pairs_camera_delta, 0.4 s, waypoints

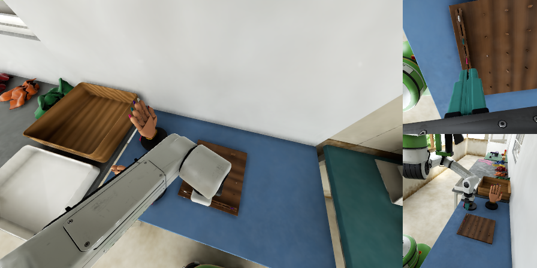R 10 186 443, 0 52 86, 28 -82 50, 1. Base. Head 10 59. Camera 1438, 0 -52 -86

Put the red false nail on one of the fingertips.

position x=-117 y=-61 z=-81 rotation rx=+0.0 ry=-1.3 rz=-2.3 grip=-1 | base forward=+0 left=+0 turn_left=+0.0 | head pan=-0.1 tilt=+0.0
